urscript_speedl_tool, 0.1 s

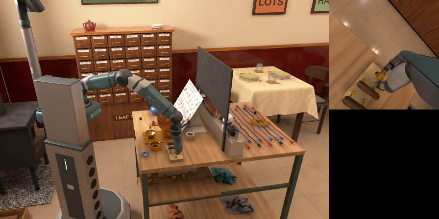R 63 890 1313, -11 80 59, 13 60 -79, 13, tips 15 28 125, 16 67 125, 6 45 64. Base. Camera 974, 0 43 90, 100 1 0

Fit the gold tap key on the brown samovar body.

speedl(in_tool([-0.066, -0.098, -0.049, 0.00, 0.00, 0.00]), a=5)
rq_move(255)
set_thumb([0.000, 0.000, 0.000])
set_index([0.000, 0.000, 0.000])
set_middle([0.000, 0.000, 0.000])
set_base([0.000, 0.000, 0.00])
